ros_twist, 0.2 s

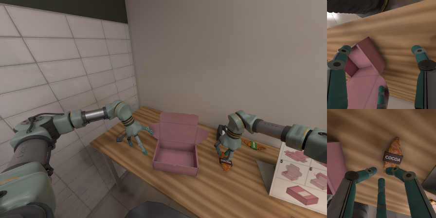R 589 -129 893, 0 0 -100, -24 -97 0, 23, tips 0 -21 147, 17 10 147, -17 10 147. L 466 313 928, 8 -36 -93, -21 90 -37, 142, tips 0 82 147, 71 -41 147, -71 -41 146. Base. Camera 110 36 1426, 79 32 -53, 38 -93 0

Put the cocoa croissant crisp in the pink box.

right_twist: {linear: {x: 0.049, y: -0.069, z: -0.037}, angular: {x: 0.00, y: 0.01, z: 0.58}}
right_gripper: {position: 0.072}
right_thumb: {thumb_x: 0.000, thumb_y: -0.078, thumb_z: -0.005}
right_index: {index_x: 0.075, index_y: 0.043, index_z: -0.002}
right_middle: {middle_x: -0.077, middle_y: 0.042, middle_z: -0.001}
left_twist: {linear: {x: 0.000, y: 0.000, z: 0.000}, angular: {x: 0.00, y: 0.00, z: 0.00}}
left_gripper: {position: 0.142}
left_thumb: {thumb_x: 0.000, thumb_y: 0.000, thumb_z: 0.000}
left_index: {index_x: 0.000, index_y: 0.000, index_z: 0.000}
left_middle: {middle_x: 0.000, middle_y: 0.000, middle_z: 0.000}
cmd_vel: {linear: {x: 0.000, y: 0.000}, angular: {z: 0.00}}
